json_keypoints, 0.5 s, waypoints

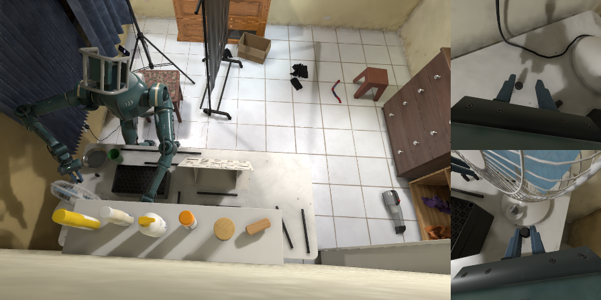R 522 -218 163, 56 24 -79, 46 -89 5, 18. L 731 115 61, 47 -43 -77, -66 -76 2, 42. Base. Camera 891 610 1582, -39 0 -92, -4 100 2
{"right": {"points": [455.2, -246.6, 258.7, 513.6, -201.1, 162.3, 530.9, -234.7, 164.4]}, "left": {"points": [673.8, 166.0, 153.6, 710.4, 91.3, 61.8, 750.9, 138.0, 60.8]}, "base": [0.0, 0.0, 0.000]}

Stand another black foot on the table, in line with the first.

{"right": {"points": [455.4, -247.0, 258.6, 517.8, -209.3, 162.8, 527.0, -227.1, 163.9]}, "left": {"points": [676.9, 170.4, 141.6, 713.8, 95.7, 49.8, 754.3, 142.6, 48.9]}}
